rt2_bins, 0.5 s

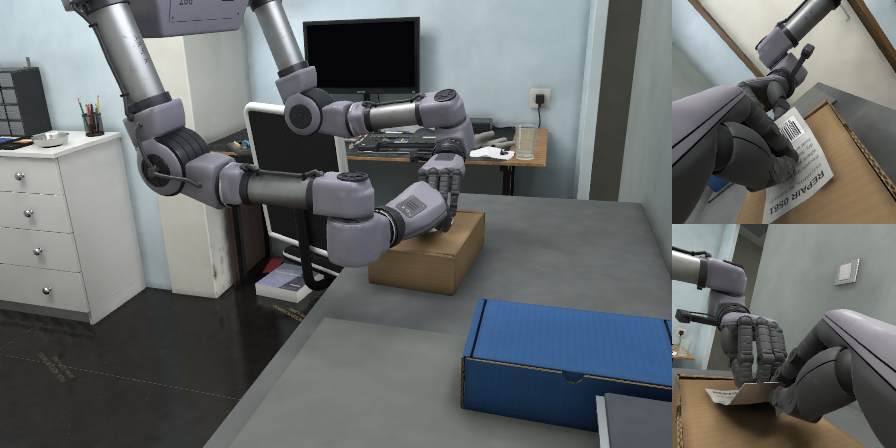R 483 19 945, 4 81 -58, 51 49 71, 0, tips 15 39 124, 21 49 125, 5 45 125, -11 45 121, -28 48 110. L 470 70 924, 8 -51 -86, -3 86 -51, 0, tips 15 -47 122, 21 -54 127, 5 -51 125, -11 -51 122, -29 -52 109. Base. Camera 769 -924 1297, -42 84 -34, 90 43 -5

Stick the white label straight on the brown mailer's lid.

0 128 128 128 128 128 128 255 127 127 128 129 130 128 128 128 128 128 128 128 128 128 128 128 128 128 128 128 128 255 129 124 125 128 130 126 128 129 127 128 128 128 128 128 128 128 128 128
